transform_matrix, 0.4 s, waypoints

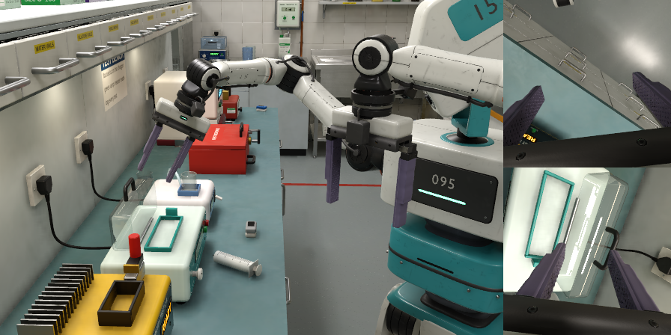R 443 -576 274, 39 -26 -88, 73 -49 47, 62. L 371 -28 334, 0 0 -100, 0 100 0, 128. Camera 1081 450 698, -64 -69 -33, -73 68 0
right matrix: 0.556 0.735 0.389 0.443 0.831 -0.490 -0.262 -0.576 -0.002 0.469 -0.883 0.274; gripper: 0.062
left matrix: -1.000 0.000 -0.001 0.371 0.000 1.000 0.000 -0.028 0.001 0.000 -1.000 0.334; gripper: 0.128

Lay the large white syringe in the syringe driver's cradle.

right matrix: 0.218 0.942 0.257 0.378 0.976 -0.211 -0.056 -0.521 0.001 0.263 -0.965 0.258
left matrix: -1.000 0.000 0.000 0.372 0.000 1.000 0.000 -0.028 0.000 0.000 -1.000 0.334
